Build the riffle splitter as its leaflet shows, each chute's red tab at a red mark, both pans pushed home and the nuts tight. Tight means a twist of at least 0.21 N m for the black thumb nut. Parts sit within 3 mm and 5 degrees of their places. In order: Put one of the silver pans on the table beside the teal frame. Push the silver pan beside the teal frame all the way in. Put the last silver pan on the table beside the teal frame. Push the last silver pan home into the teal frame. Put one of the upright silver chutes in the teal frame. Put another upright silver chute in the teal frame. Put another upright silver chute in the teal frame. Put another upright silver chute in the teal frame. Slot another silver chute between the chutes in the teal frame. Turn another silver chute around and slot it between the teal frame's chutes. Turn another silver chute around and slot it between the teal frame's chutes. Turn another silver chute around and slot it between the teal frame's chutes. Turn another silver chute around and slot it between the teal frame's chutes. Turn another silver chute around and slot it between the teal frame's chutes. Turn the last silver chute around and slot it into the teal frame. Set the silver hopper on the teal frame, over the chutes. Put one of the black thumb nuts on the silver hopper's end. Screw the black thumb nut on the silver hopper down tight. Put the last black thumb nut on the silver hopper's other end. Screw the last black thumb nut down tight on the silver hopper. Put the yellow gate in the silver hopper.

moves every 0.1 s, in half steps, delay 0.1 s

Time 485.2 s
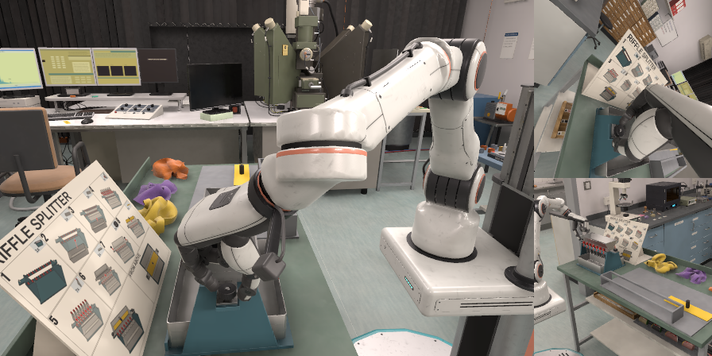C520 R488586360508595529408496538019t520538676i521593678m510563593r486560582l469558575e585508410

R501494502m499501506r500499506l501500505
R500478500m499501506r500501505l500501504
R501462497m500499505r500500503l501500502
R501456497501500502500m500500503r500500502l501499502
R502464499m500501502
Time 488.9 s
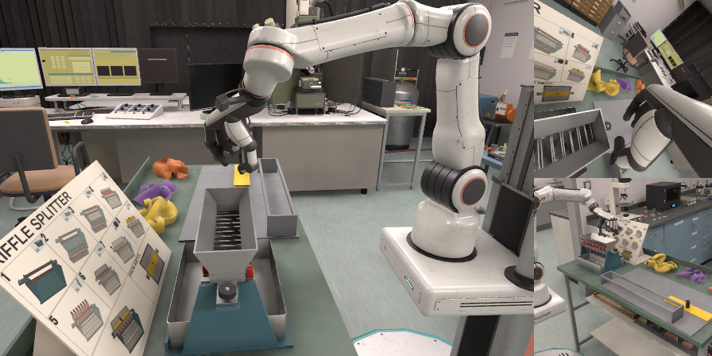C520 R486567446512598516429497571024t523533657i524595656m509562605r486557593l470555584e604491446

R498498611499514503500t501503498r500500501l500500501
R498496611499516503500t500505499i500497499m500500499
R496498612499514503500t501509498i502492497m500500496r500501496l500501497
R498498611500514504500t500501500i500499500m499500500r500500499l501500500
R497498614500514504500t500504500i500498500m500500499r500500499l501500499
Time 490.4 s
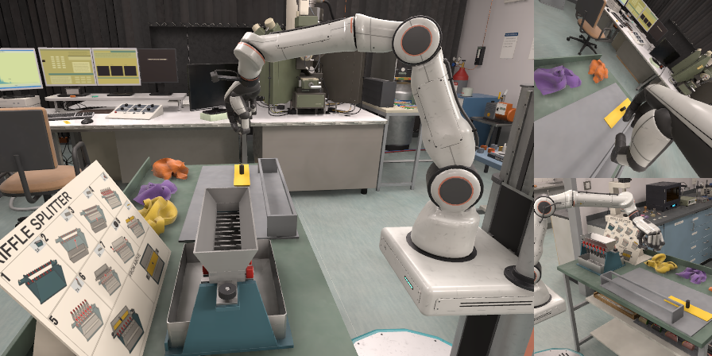C520 R483567537509600504463500593016t524540655i524593657m509562606r486557594l470556585e590496465

R497504609500514504500
R498512606502514503500
R498526606502516503500
R499538601502516506500
R498554592502514506500
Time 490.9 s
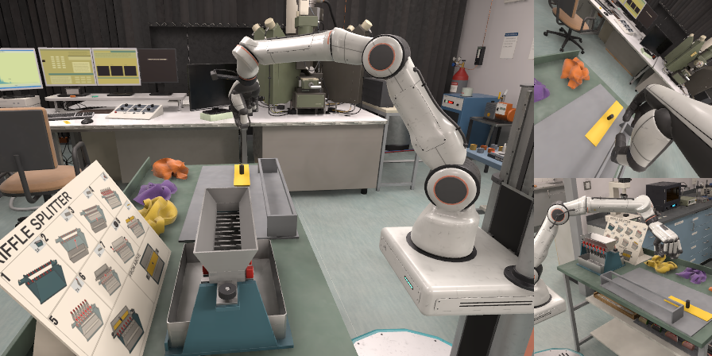C520 R483570567507600501476501597016t524540655i524593657m509562606r486557594l470556585e578505479

R498568582500512504500
R497582569502510503500
R499592560503510505500
R499596553503510505500
R499592546502510503500
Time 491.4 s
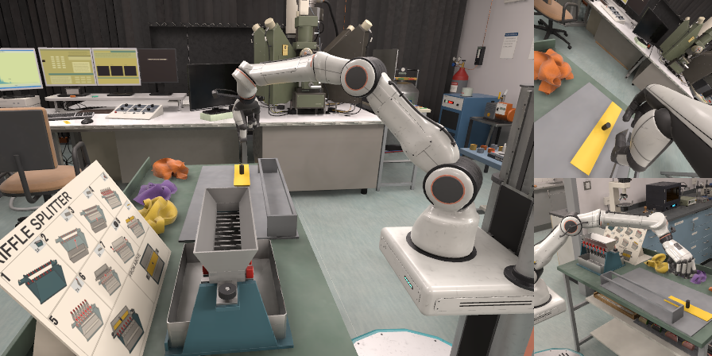C520 R482590589504600499487501599016t524540655i524593657m509562606r486557594l470556585e570518492

R498590542502510503500
R498580534502508503500
R499560520502504503500
R498538508
R500516500
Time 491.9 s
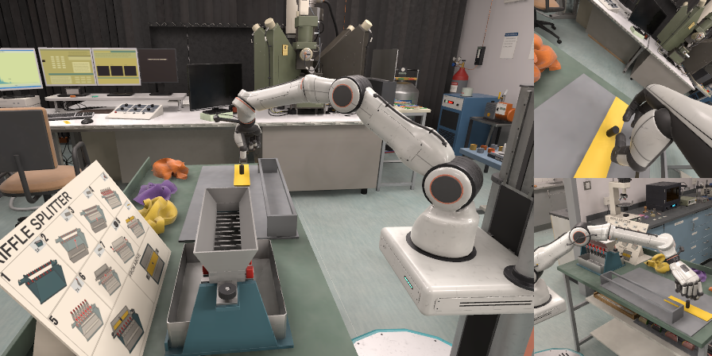C520 R482612599502600499495501600016t524540655i524593657m509562606r486557594l470556585e565530500

R501506497
hold
hold
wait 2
R502496496
R501496494
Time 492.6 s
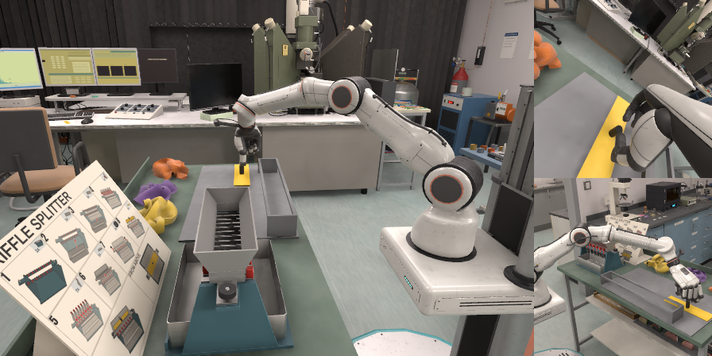C520 R482615600501600500495500600016t524540655i524593657m509562606r486557594l470556585e565530500

hold
hold
hold
R502512499
R502526499
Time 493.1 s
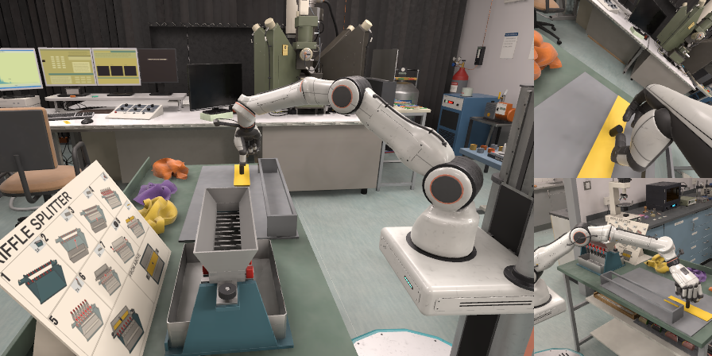C520 R482615599501600500495500600016t524540655i524593657m509562606r486557594l470556585e565530500

R502532499503498501500
R501524497
R502512496
hold
hold
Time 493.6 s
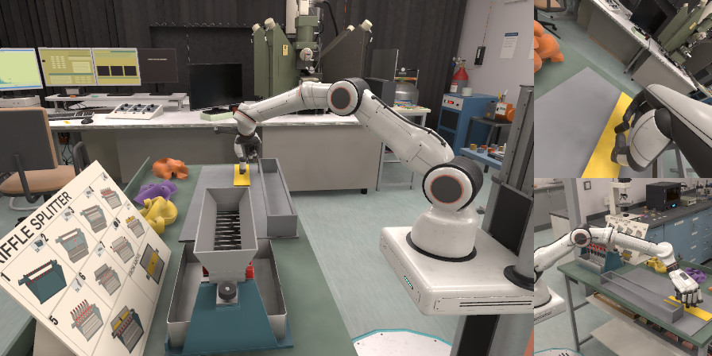C520 R481622599501600501494499600016t524540655i524593657m509562606r486557594l470556585e564531500

Rt500504500i500497500
Rt500506500i500495500
Ri500495500
Ri500495500
Rt500501500i501494500
Rt500502500i501494500
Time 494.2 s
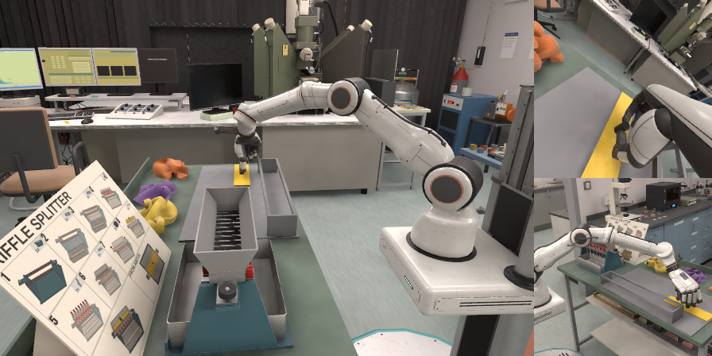C520 R482622599501600501494499600008t524545655i525588657m509562605r486557594l470556585e564531500

Rt500503500i500499499
Rt500499500i500498499
Rt501503498i501494497m500500498r500500498l500500498
Rt501508496i502489495m500499495r500500496l501500496
Rt501511495i502488494r500500496l501501496
Rm500500495r500500496l501501496
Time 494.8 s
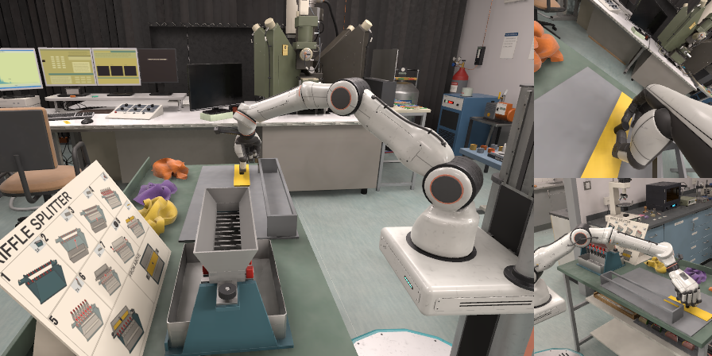C520 R482622599501600501494499600004t524547654i526583656m509561603r486557591l470556582e564531500

Rt501512495i502489495m500500495r500500496l501501497
Rm500500496r500501496l501501497
Rm500500496r500501496l500501497
R502494499m500500496r500501496l500501497
R501480497m500500496r499501496l500501497
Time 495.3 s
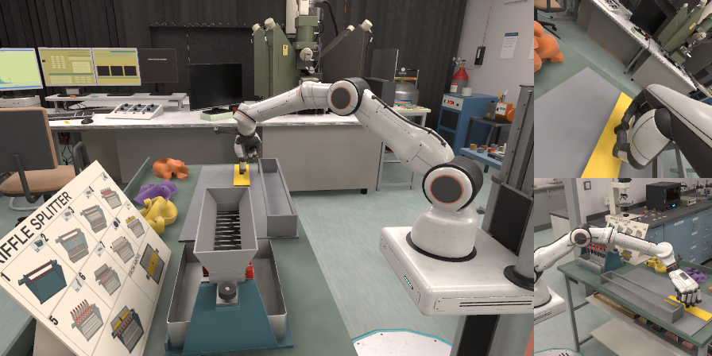C520 R482622599501600501494499600003t524547654i526583656m509561596r486558585l470558577e564531500

R501460494m500501496r499501497l500501497
R503436486
R504422473m500502498r500502498
R502410463
R502402456
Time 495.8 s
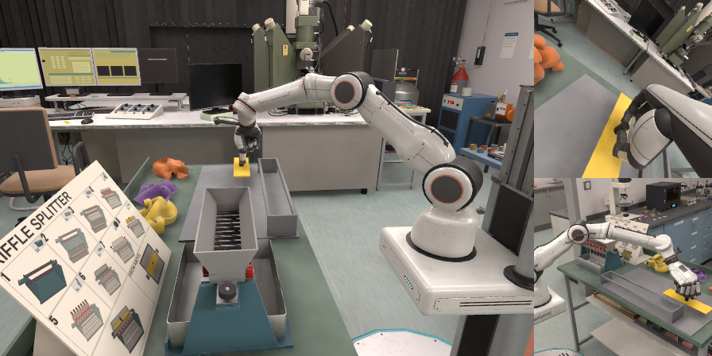C520 R482610597501600501494499600004t524548654i526583657m509563590r486559580l469559573e566526497

R503398453
R505398452
R505404445
R504410436
R503418424
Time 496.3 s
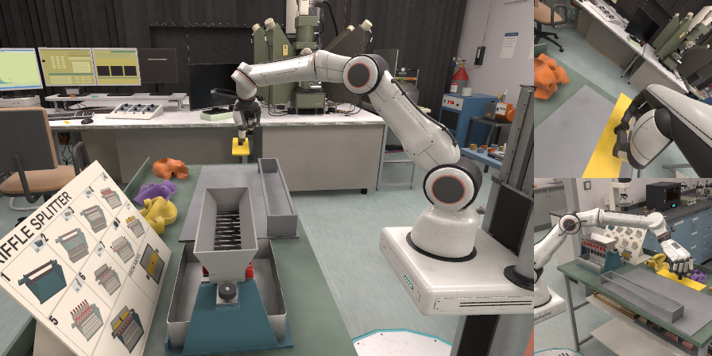C520 R482584584500600502494498600004t524548654i526583657m509563589r486560580l469559573e572514488

R504432414
R505448404
R505458397
R504474392
R506486389
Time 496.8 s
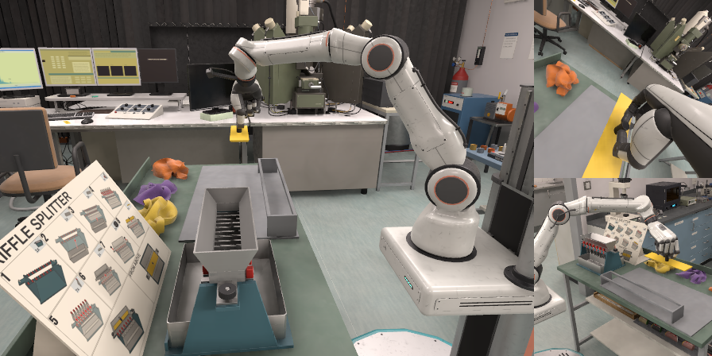C520 R482568561500600502494498600004t524548654i526583657m509563589r486560580l469559573e579503475

R506494389
R506498391
R505500390496498498500
R505498390
R504498388
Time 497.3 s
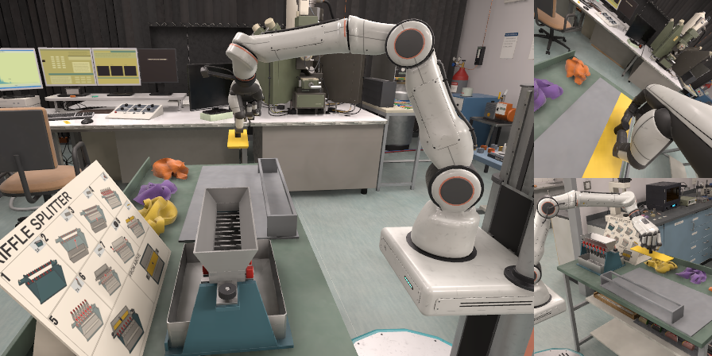C520 R483566532500600502494498600004t524548654i526583657m509563589r486560580l469559573e588496463

R504500388
R506500391
R505500390
R504498392
R505500390
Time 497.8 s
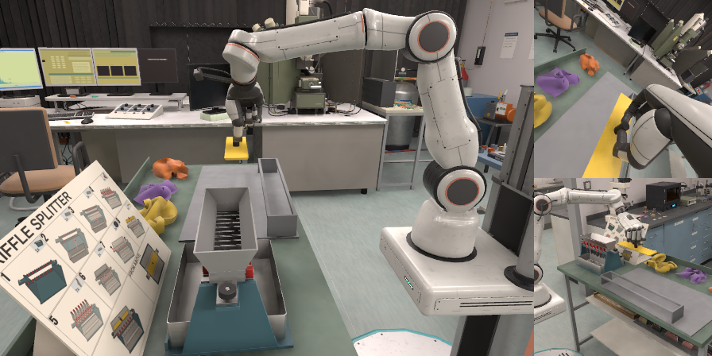C520 R484566502500600502493498600004t524548654i526583657m509563589r486560580l469559573e593494455

R505498390
R506500391
R505500390
R505500390
R503500391
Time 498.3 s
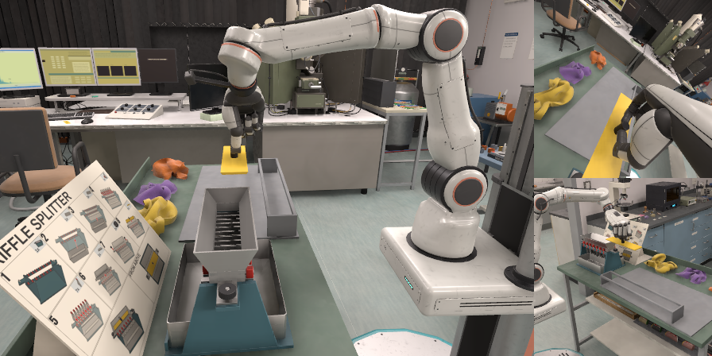C520 R485565472500600502493498600004t524548654i526583657m509563589r486560580l469559573e594493448

R503500391
R505500390
R504500392
R505500390
R505500394497498499500
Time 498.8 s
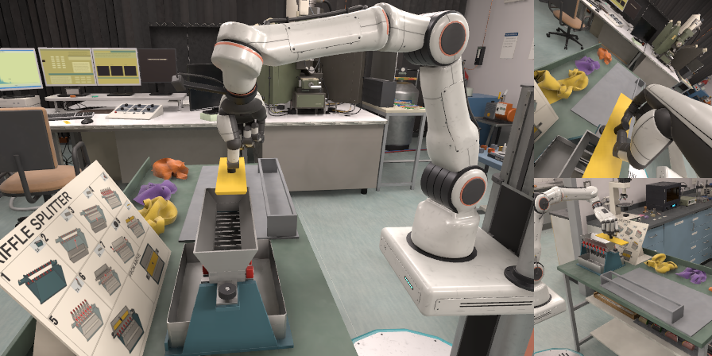C520 R485565442501600502493498600004t524548654i526583657m509563589r486560580l469559573e590495441

R504500392
R504498392
R505500404
R505502416
R502510444
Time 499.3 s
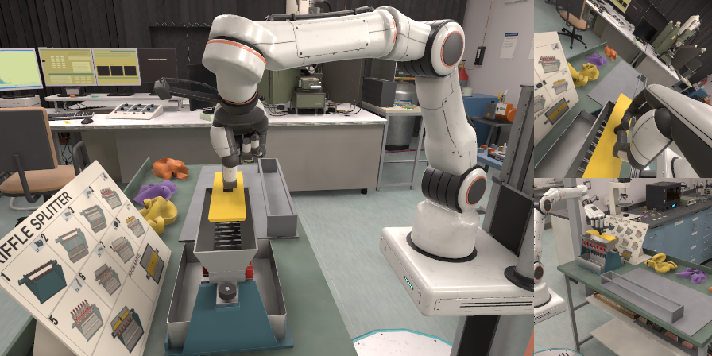C520 R486566414501600502493498600004t524548654i526583657m509563589r486560580l469559573e584500430

R502514470
R502510492
hold
hold
hold
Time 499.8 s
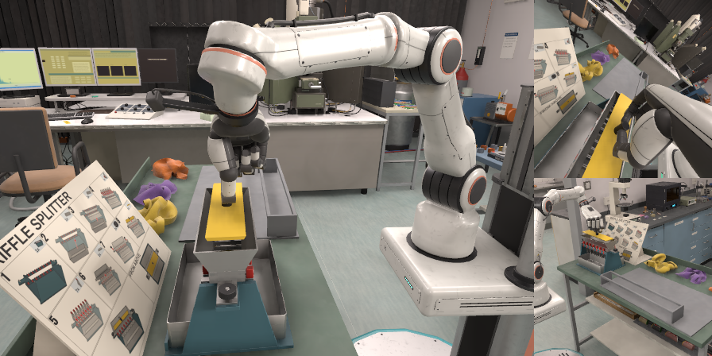C520 R486568405501600501493499600004t524548654i526583657m509563589r486560580l469559573e581503426

hold
hold
R503498505
hold
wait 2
R500504504503500501500
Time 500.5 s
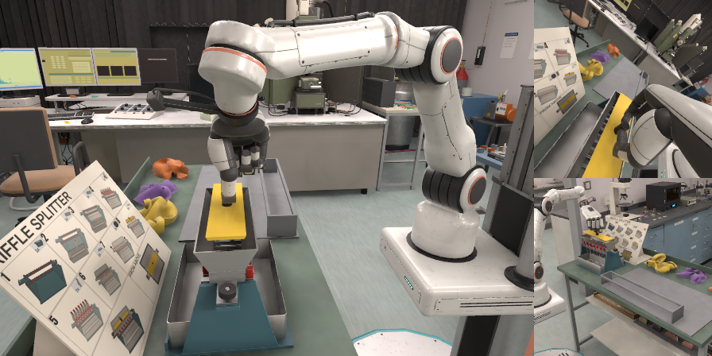C520 R486568405501600501492499600004t524548654i526583657m509563589r486560580l469559573e581503426

R500510504506498501500
R502516503506498501500
R502518503504500502500
R502522503
R502526503
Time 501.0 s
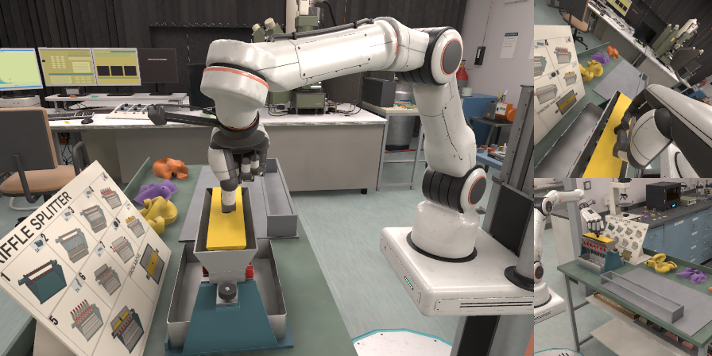C520 R486573406500600505492495600004t524548654i526583657m509563589r486560580l469559573e581503425

R504526502
R503524501
R504516502
R502508503
R502502503
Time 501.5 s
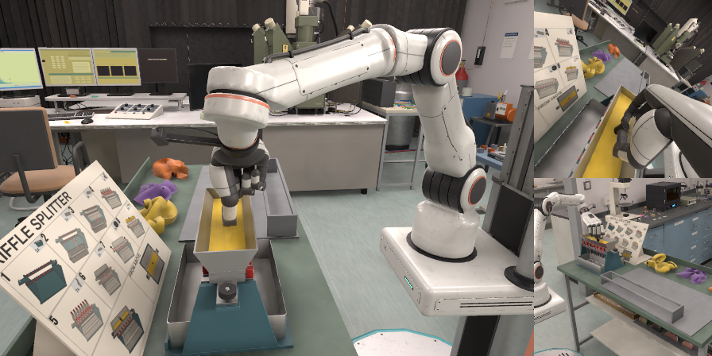C520 R486580406500600505492495600004t524548654i526583657m509563589r486560580l469559573e581504425

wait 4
R501498502t502508497i502491496
Rt501503499i501497499
Rt500499500i500501500
R502498503
Rt500498500i500501500
Rt500498500i499502500
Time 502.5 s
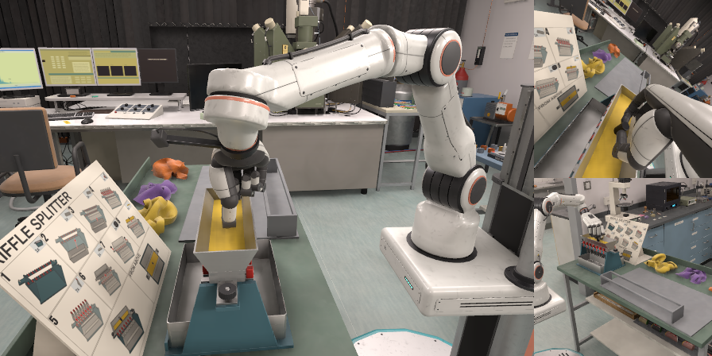C520 R486580406500600505492495600007t524546654i526585657m509563589r486560580l469559573e581504425

Rt500494501i499507499m500499502r500499502l500499502
Rt500494500i499508499m500499508r500496504l500498505
Rt500497500i499505500m500499508r500498508
Rm500500509r500499506l501498507
R504496502t500501500m500500508r500500504l501499506
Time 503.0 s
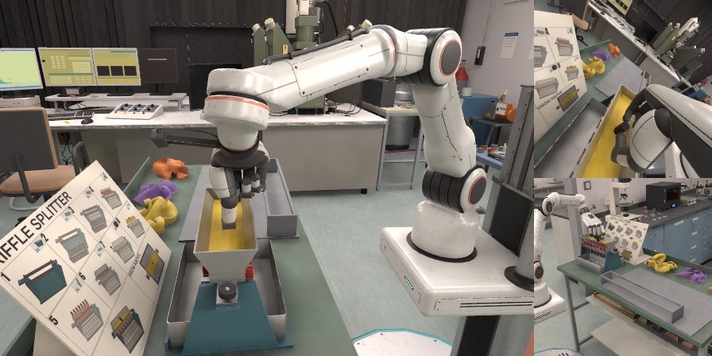C520 R486580406500600505492495600016t524540654i524593657m509562597r486557586l469557578e581504425

R504482502m500500506r500500503l501499505
R502464503t500498500i500502499r500500503
R504456509500498500500t499493500i499507499m500500502r500500503l501500502
R508458519500492500500t496488508i498512508r500500503
R515468533499482498500t496489511i498510510
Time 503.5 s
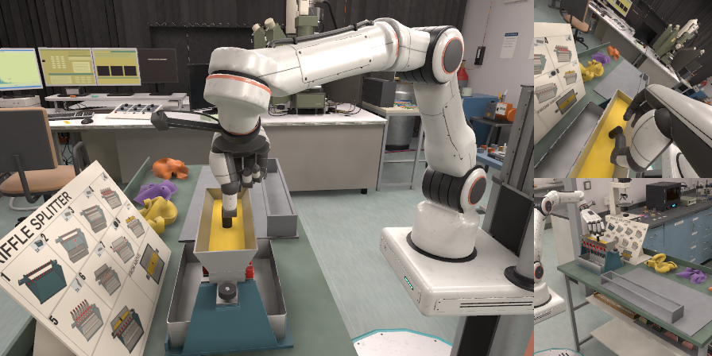C520 R486573407500600505490495599023t524536655i524598657m509562605r486557592l470556584e582503426

R520476546500472500500i498506508
R525480557498466501500t500498503i499502503
R526482562498464501500t501501499
R527482564500464500500t500500499
R527482564500464500500t500499501
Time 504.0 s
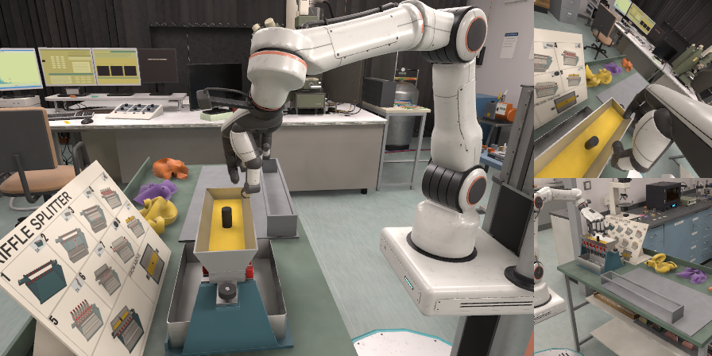C520 R491568420499600503462497592036t521527664i521607667m509562606r486557593l470556585e598493438

R527482564498464501500
R527482564498464501500
R527482564500464500500
R524482563500464500500
R524482563500466500500
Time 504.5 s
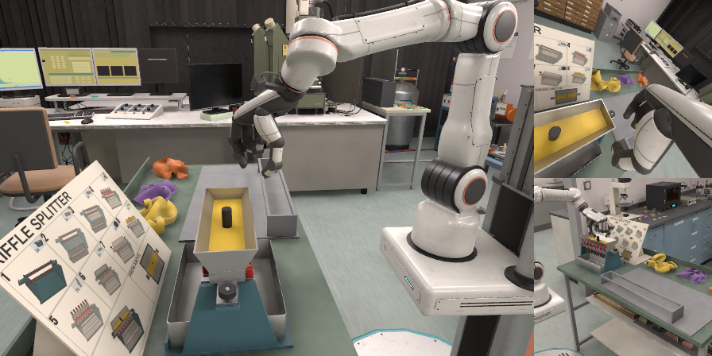C520 R498564437499600502432498574037t521526666i521607667m509562606r486557593l470556585e620489450

R525480565501464502500
R526482562501464502500
R527482564500464500500
R527484564499466498500
R525482565500466500500
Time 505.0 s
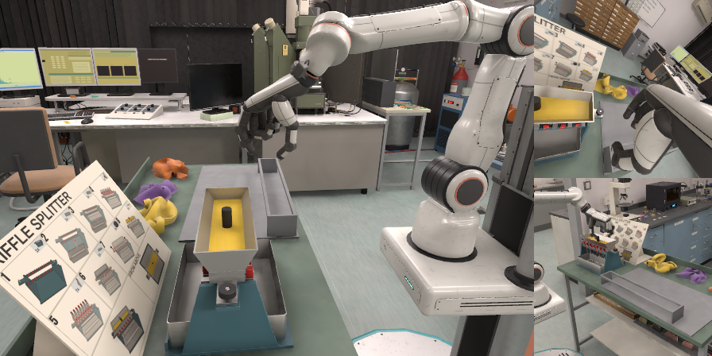C520 R505559454500600501411499546037t521526666i521607667m509562606r486557593l470556585e639491454

R523484561500466500500
R522484560500466500500
R522486560502466499500
R524484559502466499500
R521486555500468500500
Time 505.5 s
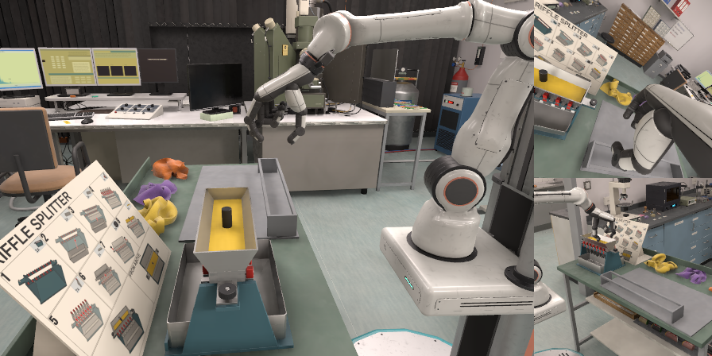C520 R511555470500600500401500514037t521526666i521607667m509562606r486557593l470556585e645492446

R519486552500470500500
R515490538502478499500
R509494525502486499500
R506496513501492497500
hold
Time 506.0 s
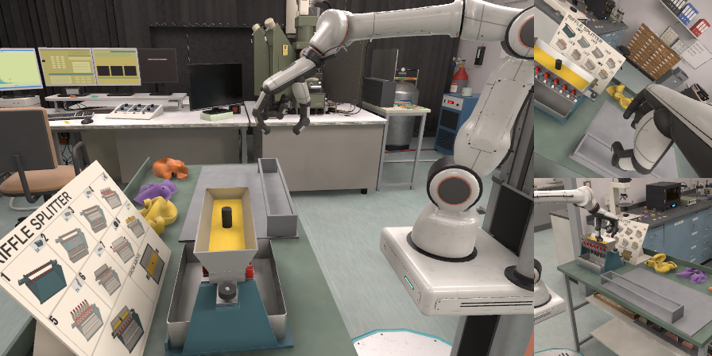C520 R515552481499600501400499492037t521526666i521607667m509562606r486557593l470556585e641492442

R501500502
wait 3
R500500500
R499502498
hold
hold
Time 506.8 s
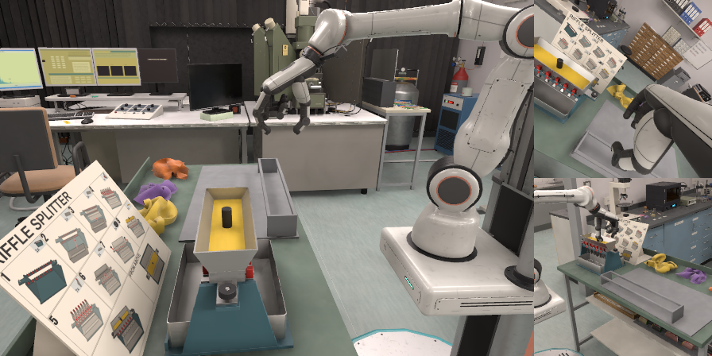C520 R516553481501600501400501492037t521526666i521607667m509562606r486557593l470556585e640491442

hold
hold
hold
hold
hold
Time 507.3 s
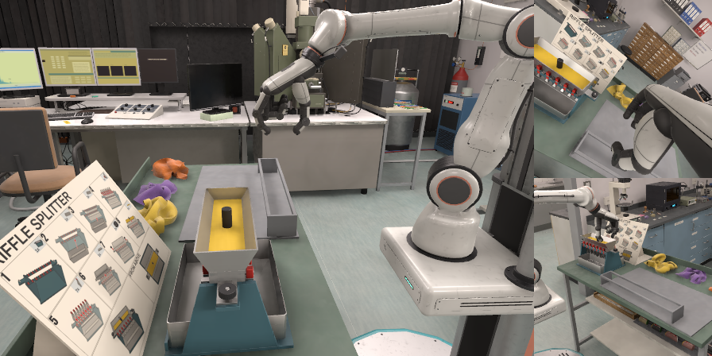C520 R515553481501600501400501492037t521526666i521607667m509562606r486557593l470556585e640491442

hold
hold
hold
hold
hold
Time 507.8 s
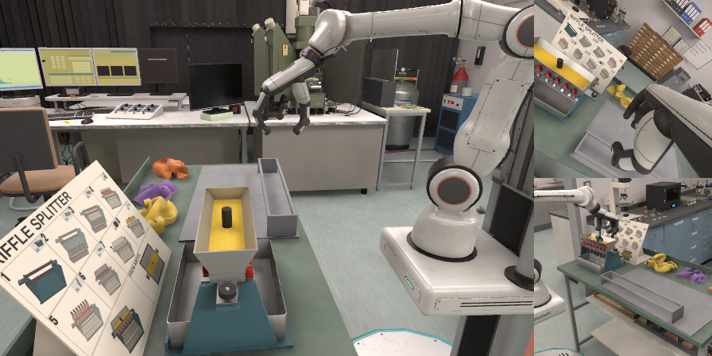C520 R515553481501600501400501492037t521526666i521607667m509562606r486557593l470556585e640491442

done
